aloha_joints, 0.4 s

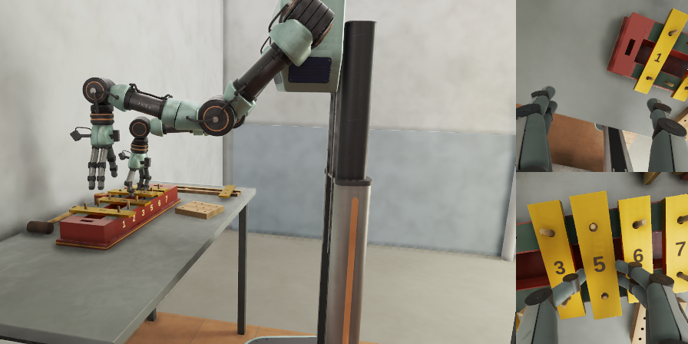R joints 31 -9 56 -13 -81 116, 605 -169 861, 12 -7 -99, -35 -94 3, 38, tips 0 -29 145, 12 25 146, -12 27 146. L joints 38 -10 68 -8 -106 94, 601 154 981, 0 0 -100, 0 -100 0, 126, tips 0 75 145, 12 -74 147, -12 -74 147. Torso joints 843. Base. Camera 234 1228 1222, -5 -98 -20, -100 4 2
[0.656, -0.179, 1.183, -0.148, -1.843, 1.642, 1.00, 0.000, 0.075, 0.145, 0.012, -0.074, 0.147, -0.012, -0.074, 0.147, 0.550, -0.165, 0.972, -0.227, -1.414, 2.027, 0.30, 0.000, -0.029, 0.145, 0.012, 0.025, 0.146, -0.012, 0.027, 0.146, 0.843, 0.000, 0.000, 0.000]

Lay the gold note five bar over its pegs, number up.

[0.655, -0.179, 1.186, -0.148, -1.844, 1.641, 1.00, 0.000, 0.075, 0.145, 0.012, -0.074, 0.147, -0.012, -0.074, 0.147, 0.555, -0.163, 0.934, -0.226, -1.378, 2.034, 0.18, 0.000, -0.005, 0.137, 0.012, 0.005, 0.139, -0.012, 0.009, 0.141, 0.843, 0.000, 0.000, 0.000]
